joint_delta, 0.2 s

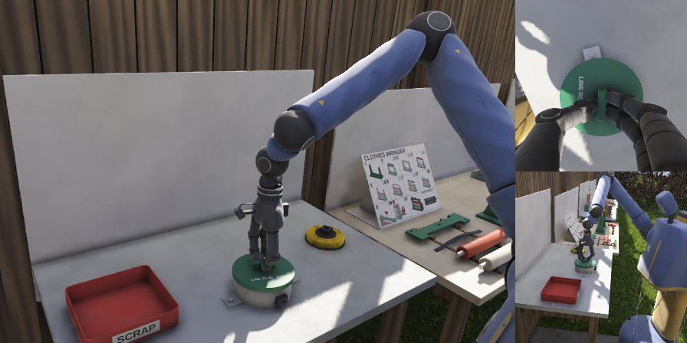R joints 140 21 -131 119 -52 31 -142, 645 -73 90, 0 0 -100, 81 -59 0, 10, tips 0 -16 177, 15 17 178, -15 16 178. Torso joints 495. Base. Camera 173 678 652, 53 -78 -35, -81 -58 6

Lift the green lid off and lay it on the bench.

R516490480501525503286490t500526487i500482492m500480492 B500500500
